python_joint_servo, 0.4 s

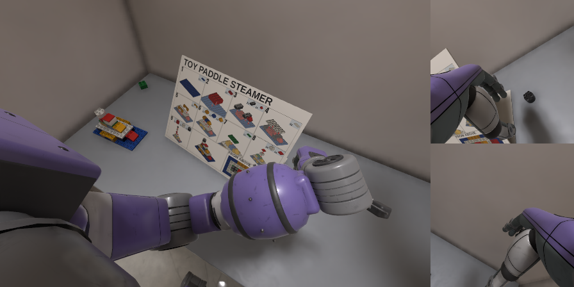R joints 131 44 -62 95 -101 107 -133, 494 -192 599, 0 0 -100, 100 0 0, 96, tips 15 -12 123, 21 106 124, 4 106 125, -13 107 122. L joints 40 -2 -50 109 -21 -104 52, 421 -46 154, 1 4 -100, -99 -17 -1, 49, tips 15 -15 124, 23 -79 126, 7 -79 125, -10 -40 66. Torso joints 475. Base. Head 30 55. Camera 126 36 614, 50 29 -82, 50 -87 0
right.servo_j([2.289, 0.765, -1.079, 1.667, -1.755, 1.874, -2.319])
right.gripper.move(0.096)
right.move_thumb(0.015, -0.012, 0.123)
right.move_index(0.021, 0.106, 0.124)
right.move_middle(0.004, 0.106, 0.125)
right.move_ring(-0.013, 0.107, 0.122)
left.servo_j([0.694, -0.040, -0.877, 1.905, -0.360, -1.821, 0.900])
left.gripper.move(0.049)
left.move_thumb(0.015, -0.015, 0.124)
left.move_index(0.023, -0.079, 0.126)
left.move_middle(0.007, -0.079, 0.125)
left.move_ring(-0.010, -0.040, 0.066)
torso.move(0.475)
base.move(0.000, 0.000, 0.000)
head.move(0.524, 0.959)

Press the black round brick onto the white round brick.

right.servo_j([2.287, 0.766, -1.078, 1.668, -1.754, 1.873, -2.318])
left.servo_j([0.912, -0.025, -1.033, 1.439, -0.160, -1.561, 1.260])
left.move_middle(0.007, -0.080, 0.125)
left.move_ring(-0.010, -0.040, 0.065)
